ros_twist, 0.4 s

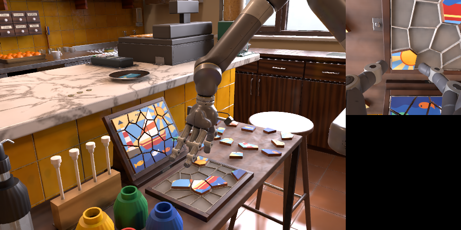R 524 274 57, 5 5 -100, -4 100 5, 58, tips 0 -42 176, 30 125 157, 0 40 178, -30 122 159. Base. Camera -15 1039 517, 62 -71 -33, -76 -65 -3

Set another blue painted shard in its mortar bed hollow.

twist: {linear: {x: -0.035, y: -0.146, z: 0.024}, angular: {x: -0.04, y: 0.03, z: 0.49}}
gripper: {position: 0.058}
thumb: {thumb_x: 0.000, thumb_y: 0.000, thumb_z: 0.000}
index: {index_x: 0.000, index_y: 0.000, index_z: 0.000}
middle: {middle_x: 0.000, middle_y: 0.000, middle_z: 0.000}
ring: {ring_x: 0.000, ring_y: 0.000, ring_z: 0.000}
cmd_vel: {linear: {x: 0.000, y: 0.000}, angular: {z: 0.000}}
